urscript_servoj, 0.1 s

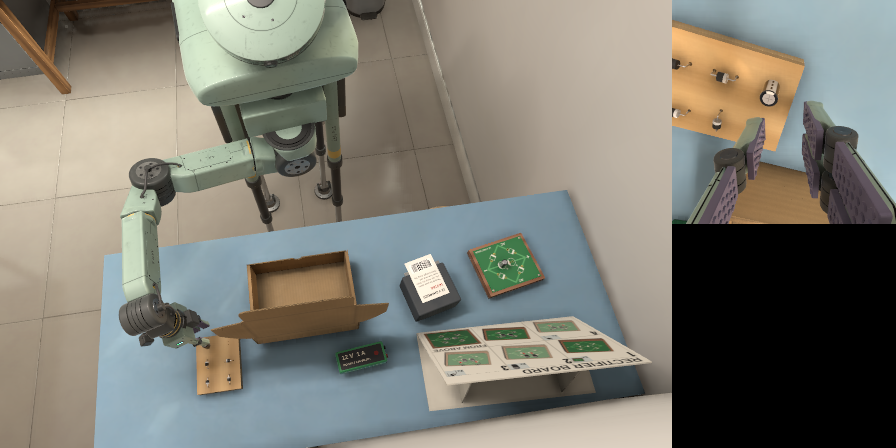R joints 89 98 -77 89 -71 101 85, 624 -332 96, 3 18 -98, -99 -15 -6, 28. Torso joints 571. Base. Camera 921 -40 1265, -39 8 -92, 25 97 -2
servoj([1.5523, 1.7188, -1.3420, 1.5532, -1.2355, 1.7615, 1.4852])
rq_move(195)
set_torso([0.571])
set_base([0.000, 0.000, 0.0000])

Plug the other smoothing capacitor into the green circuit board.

servoj([1.4907, 1.7635, -1.4050, 1.5046, -1.2400, 1.7539, 1.4941])
set_base([0.000, 0.000, 0.0001])
